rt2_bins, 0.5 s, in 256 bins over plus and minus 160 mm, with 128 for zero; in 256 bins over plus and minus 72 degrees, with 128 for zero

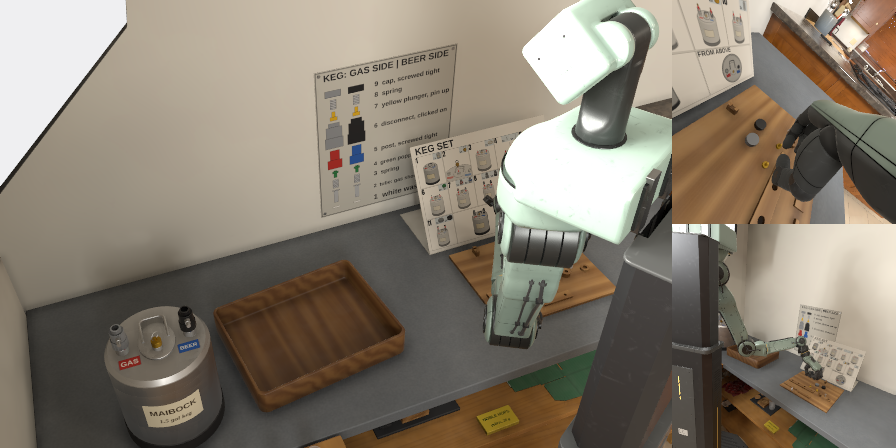R 294 -552 836, 0 1 -100, -40 -92 -1, 3, tips 22 40 128, 24 73 130, 8 53 89, -13 48 80. Base. Camera -234 819 2115, 51 -58 -64, -76 -64 -3

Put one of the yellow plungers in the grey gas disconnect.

0 127 127 120 128 128 127 247 128 128 128 128 128 128 128 128 128 128 128 128 128 128 128
